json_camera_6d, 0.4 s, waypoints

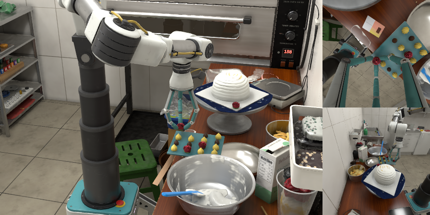R 67 61 1461, 1 89 45, 1 45 -89, 22, tips 0 -17 200, 16 9 200, -15 8 200. Base. Camera 1628, -1 -89 -46
{"arm": {"position": [0.067, 0.061, 1.461], "rotation": [1.000, -0.010, 0.003, 0.008, 0.454, -0.891], "gripper": 0.022, "thumb": [0.000, -0.017, 0.200], "index": [0.016, 0.009, 0.200], "middle": [-0.015, 0.008, 0.200]}, "base": [0.000, 0.000, 0.000]}

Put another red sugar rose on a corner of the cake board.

{"arm": {"position": [0.130, -0.033, 1.459], "rotation": [0.996, -0.049, 0.073, 0.087, 0.455, -0.886], "gripper": 0.007, "thumb": [0.000, -0.013, 0.199], "index": [0.011, 0.006, 0.198], "middle": [-0.010, 0.006, 0.198]}, "base": [0.000, 0.000, 0.000]}
